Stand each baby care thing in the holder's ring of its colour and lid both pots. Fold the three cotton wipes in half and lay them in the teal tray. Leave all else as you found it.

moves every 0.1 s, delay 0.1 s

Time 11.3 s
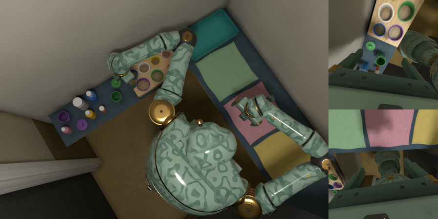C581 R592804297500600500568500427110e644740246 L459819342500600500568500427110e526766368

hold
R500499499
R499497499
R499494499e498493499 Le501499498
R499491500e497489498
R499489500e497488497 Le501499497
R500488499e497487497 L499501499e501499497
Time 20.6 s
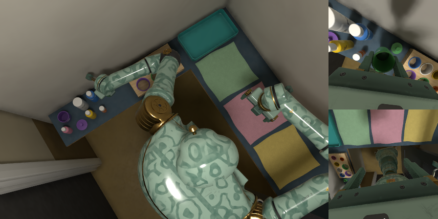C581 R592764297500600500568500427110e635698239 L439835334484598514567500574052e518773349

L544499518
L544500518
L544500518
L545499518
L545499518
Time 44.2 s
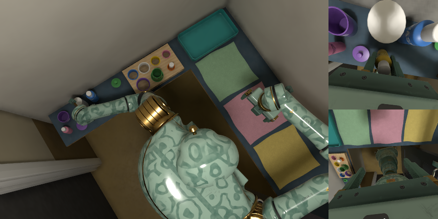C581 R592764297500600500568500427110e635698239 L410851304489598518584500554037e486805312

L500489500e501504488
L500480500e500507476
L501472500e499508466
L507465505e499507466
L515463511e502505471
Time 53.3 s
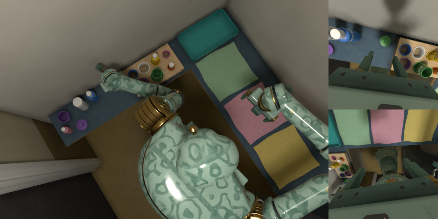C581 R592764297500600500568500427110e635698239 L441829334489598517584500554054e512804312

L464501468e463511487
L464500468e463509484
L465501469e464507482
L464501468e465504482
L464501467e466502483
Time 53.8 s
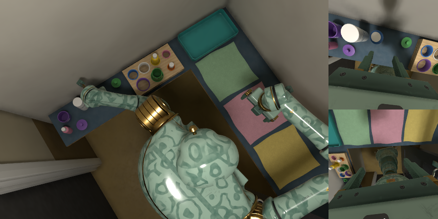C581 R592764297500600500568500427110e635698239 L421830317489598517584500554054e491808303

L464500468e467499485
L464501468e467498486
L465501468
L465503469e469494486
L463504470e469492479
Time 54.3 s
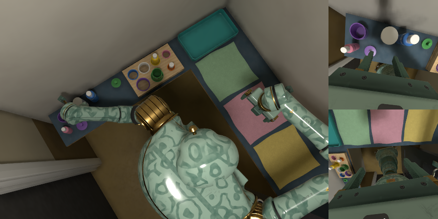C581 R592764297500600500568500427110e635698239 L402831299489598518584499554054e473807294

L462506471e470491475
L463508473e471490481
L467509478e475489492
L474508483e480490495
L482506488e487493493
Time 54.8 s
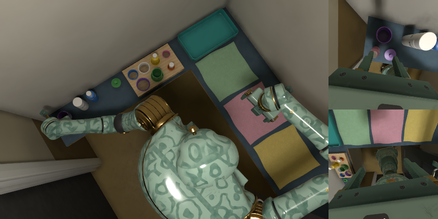C581 R592763297500600500568500427110e635698239 L383835286490598518584499554054e458801285

L489504492e493496493
L495502496
hold
L500500500
hold
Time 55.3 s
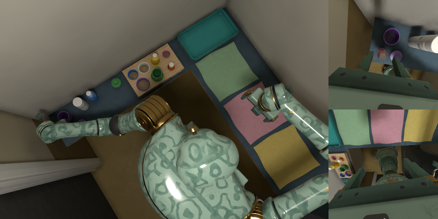C581 R592764297500600500568500427110e635698239 L380836284489598517584500554054e456800284

hold
L500503500
L500506500
L500512499e503502498
L500517498e504502496
L500522498e505502498
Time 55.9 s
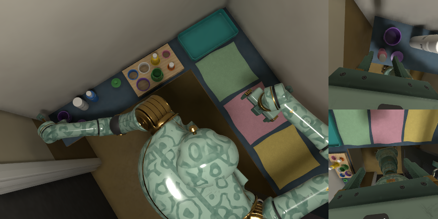C581 R592764297500600500568500427110e635698239 L380841284489598517584500554054e457800283

L501526499e505502500
L501525499e504502501
L500520499e502502500
L500514500e502501500
L500509500e501500500
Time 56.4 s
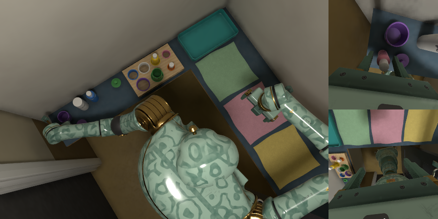C581 R592764297500600500568500427110e635698239 L380853283489598517584500554054e458801283

hold
hold
hold
L500500500500500500460
L500500500500500500460
L500500500500500500460
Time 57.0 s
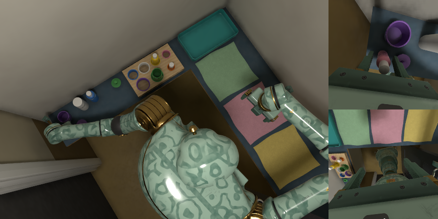C581 R592764297500600500568500427110e635698239 L380854283489598517584500554036e458801283

L500500499500500501490
L500500500500500500490
L500500500500500500490
hold
hold
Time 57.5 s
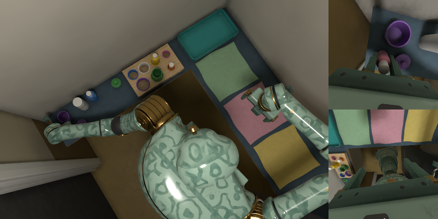C581 R592764297500600500568500427110e635698239 L380854283488598517584500554032e458801283

hold
hold
L500494500
L500488500
L500479500
L501471500
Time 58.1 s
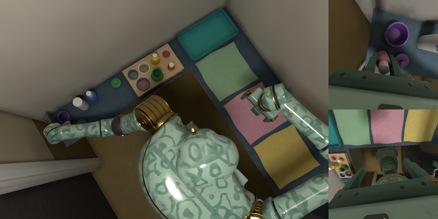C581 R592764297500600500568500427110e635698239 L380849283488598517584501554032e458801282

L507464505
L516462511
L528475519e518508488
L538490525e528512494
L542498529e533513501
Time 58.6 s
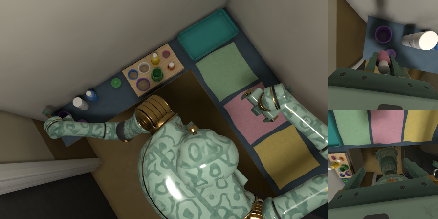C581 R592764296500600500568500427110e635698239 L391835291488598517584501554032e466804277

L542500529
L542501529
L543500529
L543500529e533506506
L542500529e532504506
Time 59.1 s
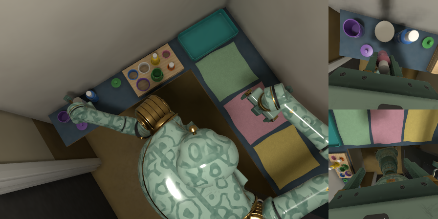C581 R592764297500600500568500427110e635698239 L414835307488598517584501554032e485809281

L541500531e531503509
L539499533e529501512
L536498536e526500515
L533498537e524499517
L530497539e520498519
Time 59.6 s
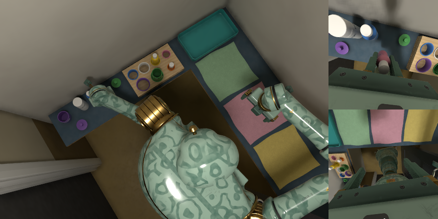C581 R592764297500600500568500427110e635698239 L434834325488598517584501554032e501810288

L529496541e518497521
L529494541e517496522
L531491540e517495521
L533487537e517494519
L534485533e518493517
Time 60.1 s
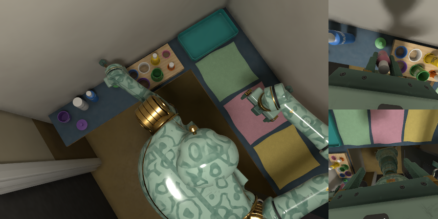C581 R592764297500600500568500427110e635698239 L451830347488598517584501554032e510807300

L535482529
L537480526e530486522
L538481525e538480524
L539482525e536480519
L541485526
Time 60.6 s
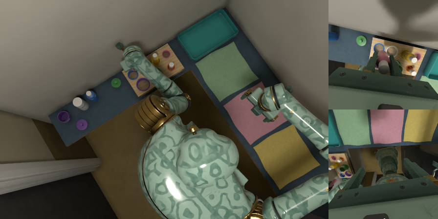C581 R592764297500600500568500427110e635698239 L471821362489598517584500554032e526799311

L541488526
L543492526
L543496526
L542498526
L542501526
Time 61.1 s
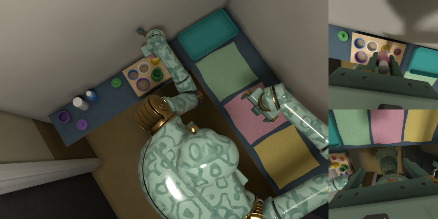C581 R592764297500600500568500427110e635698239 L494817377488598516584501554032e535794312

L538509524
L533520520
L519534511
L506544503
L500543500
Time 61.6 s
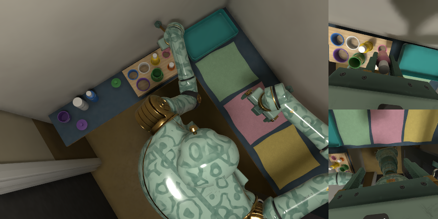C581 R592764297500600500568500427110e635698239 L508831385488598516584501554032e530798309

L498534499
L498525499
L499516499
L499508499501500500500
L499502499
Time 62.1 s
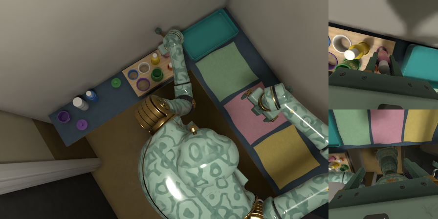C581 R592764297500600500568500427110e635698239 L508843385489598517584501554032e527801306

hold
hold
hold
L498501499
L497503500
L498504500
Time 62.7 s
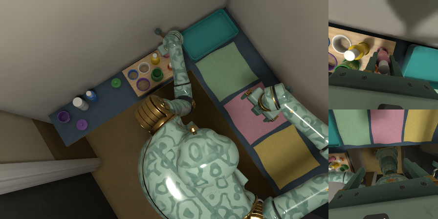C581 R592764297500600500568500427110e635698239 L508843385489598517584500554032e527801306

L499505500
L500505499
L500504499
L500504499
L500504500
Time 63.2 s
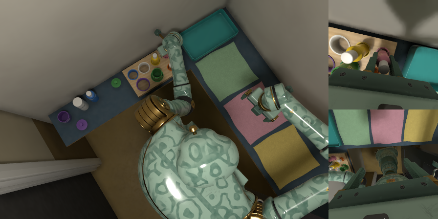C581 R592764297500600500568500427110e635698239 L507846385488598517584500554032e526801305

L500504500
L500505499
L500505499
L500504499
L500504499
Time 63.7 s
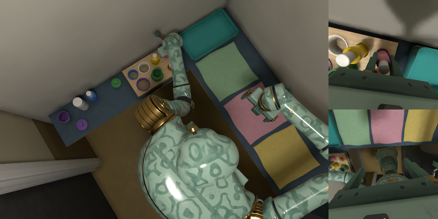C581 R592764297500600500568500427110e635698239 L507849385488598517584500554032e526801305

L500504499
L500504500
L500504499
L500504499
L500505499
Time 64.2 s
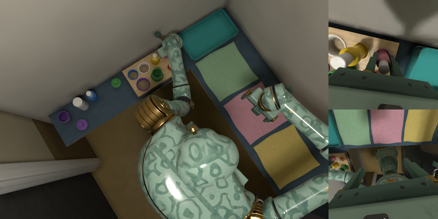C581 R592764297500600500568500427110e635698239 L507852385488598517584500554032e525802304

L500505499
L500504499
L500499499
hold
hold
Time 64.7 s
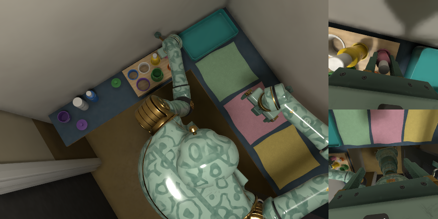C581 R592764297500600500568500427110e635698239 L507852385488598517584500554032e525802304

hold
hold
hold
L500500499499500500516
hold
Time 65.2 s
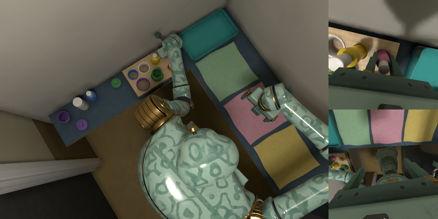C581 R592764297500600500568500427110e635698239 L507852385488598517584501554046e525802305

L500499500
hold
hold
hold
L499494500501500500500
L499488500
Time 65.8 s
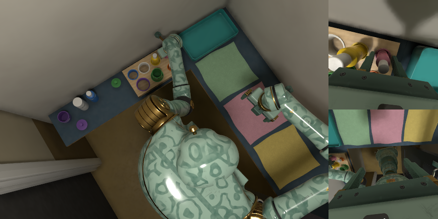C581 R592764297500600500568500427110e635698239 L507851385488598517584501554048e525802305

L500480500
L500473500
L500464500
L498458498e507494508
L488462492
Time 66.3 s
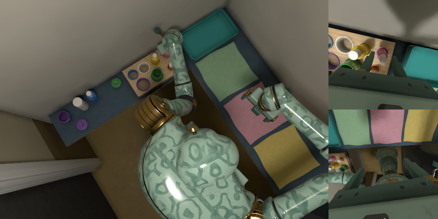C581 R592764297500600500568500427110e635698239 L507835385489598518584500554048e529799307

L476473485500500500503
L467486480
L461495476499500500500
L459500474
L459500474e482510492
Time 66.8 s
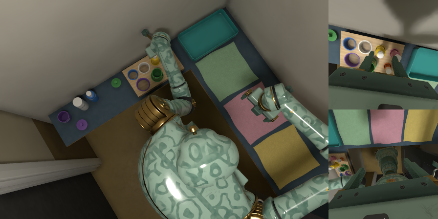C581 R592764297500600500568500427110e635698239 L490827374489598518584499554051e526801305

L459500475e480510493
L459500476499500500503e480509494
L460500475e479508494
L460499475e477508493
L459499475e475508493
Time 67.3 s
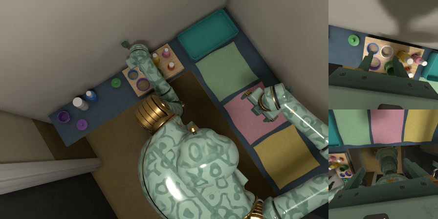C581 R592764297500600500568500427110e635698239 L468827361489598518584500554054e514806301

L460500475e474507492
L459500475e472507491
L460499475500500500503e471505490
L460499475e469504489
L460500475500500500504e470503489
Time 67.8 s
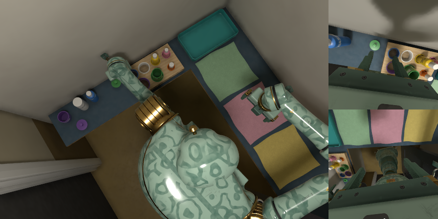C581 R592764297500600500568500427110e635698239 L446827347489598518584499554054e498809296

L460500475e471501490
L460499475499499500505
L460499476
L460500475
L461501475e477497494
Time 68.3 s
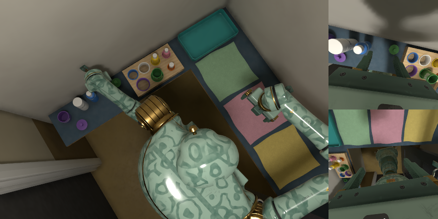C581 R592764297500600500568500427110e635698239 L424827334490598518584499554059e483809291

L460502475e476496495
L460503475e478495498
L461504475e479494500
L466504478500500501500
L473503483
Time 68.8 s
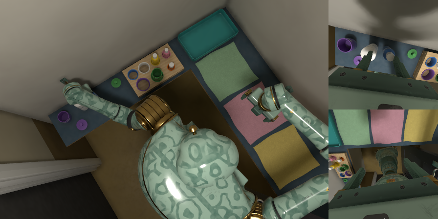C581 R592764297500600500568500427110e635698239 L405829322490598518584499554059e473807290

L482502488
L489501492
L495501496
L498500499
hold
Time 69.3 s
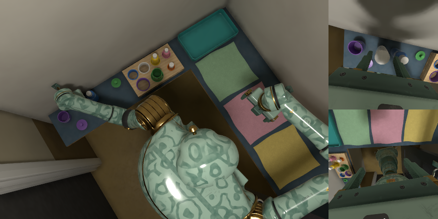C581 R592764297500600500568500427110e635698239 L398830317489598518584500554059e468805291

hold
L500503499
L501506499
L501511499
L500516498
L500517499
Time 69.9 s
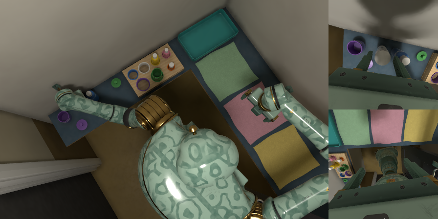C581 R592764297500600500568500427110e635698239 L398834316489598518584500554059e470806294

L500516500
L500513500
L500509500e504501501
Le502501498
hold
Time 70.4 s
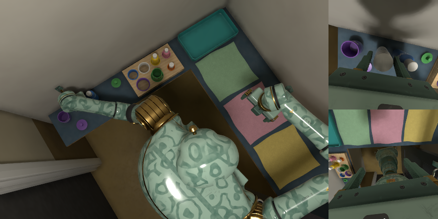C581 R592764297500600500568500427110e635698239 L398841316489598518584500554059e473806296

hold
L500500500499500500460
L500500500500500500460
L500500499500500500460
L500500500500500500490
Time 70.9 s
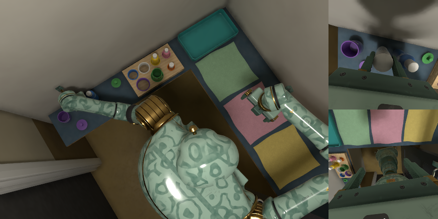C581 R592764297500600500568500427110e635698239 L398841316489598518584500554046e473806297

L500500500500500500490
L500500500500500500490
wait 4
L500494500
L501488499
L504481495
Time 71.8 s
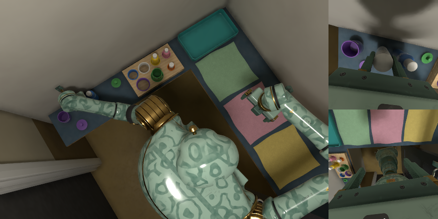C581 R592764297500600500568500427110e635698239 L398839317489598517584500554046e473806296

L510476489
L521477480
L532481475e516504459
L540487488e523504466
L545490505e526504479
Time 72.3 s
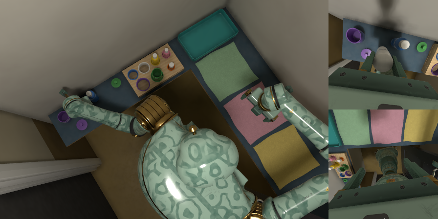C581 R592763296500600500568500427110e635698239 L411828308488598517584501554046e479808280

L545493519e526504490
L543495528e524503500
L538495533e517502507
L533495538e510502510
L528495543e502502513
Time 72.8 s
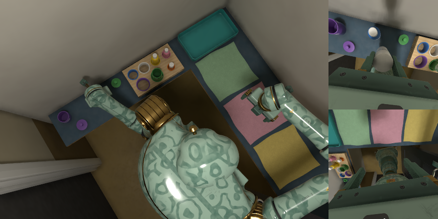C581 R592764297500600500568500427110e635698239 L431825321488598517584501554046e489809279

L524495544e497501516
L526495544e495500514
L530495541e489499507
L535496537e483498501
L538497533e479498500
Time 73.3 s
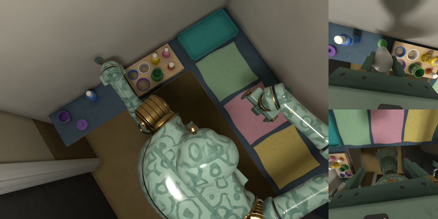C581 R592764297500600500568500427110e635698239 L448823346488598516584501554046e485809286

L541498531e477497503
L543498529e476495508
L543498527e476494514
L542500526e482495520
L534507521e506501517
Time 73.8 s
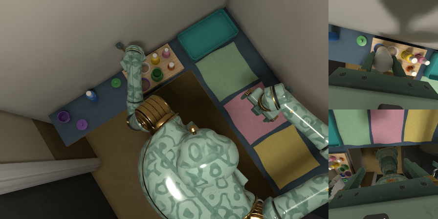C581 R592764297500600500568500427110e635698239 L471823362488598516584501554046e472807292

L523513515e534508509
L513513508e540508502
L505511502501500500500e529505497
L501506500
L500502500
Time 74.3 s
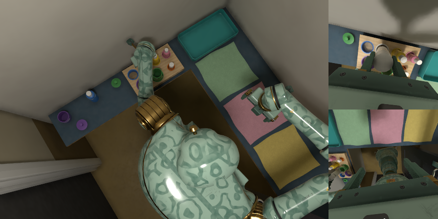C581 R592764297500600500568500427110e635698239 L478829366489598517584500554046e487809294

hold
hold
hold
L499501500
L498503501
L498504501
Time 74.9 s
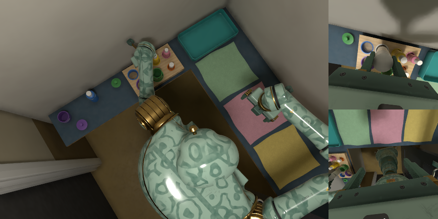C581 R592764297500600500568500427110e635698239 L477829367489598517584500554046e488810294

L499504500
L500504500
L500504500
L500504499
L500503500
